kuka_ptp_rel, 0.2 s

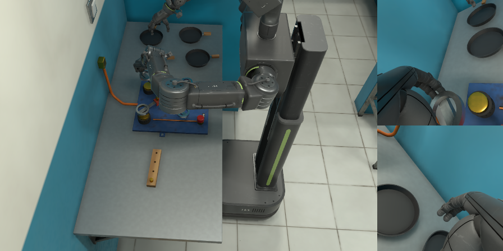R joints 108 82 -123 105 81 -38 12, 502 -394 117, 0 0 -100, 97 26 0, 68, tips 13 -1 105, 20 80 105, 5 80 105, -8 34 55, -18 33 50. L joints 101 20 -108 98 74 -45 43, 524 -52 159, -1 2 -100, -70 71 2, 50, tips 13 -8 105, 20 -69 105, 5 -71 105, -9 -36 47, -18 -35 43. Torso joints 718. Base. Camera 277 1040 1279, 3 -59 -81, -100 -6 0

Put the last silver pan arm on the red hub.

R: PTP_REL {A1 0.04, A2 0.01, A3 0.01, A4 0.21, A5 -0.30, A6 -0.10, A7 0.33}
R: GRIP(67.7)
L: PTP_REL {A1 -2.88, A2 -6.23, A3 0.72, A4 -8.60, A5 1.07, A6 0.84, A7 -2.51}
L: GRIP(34.9)
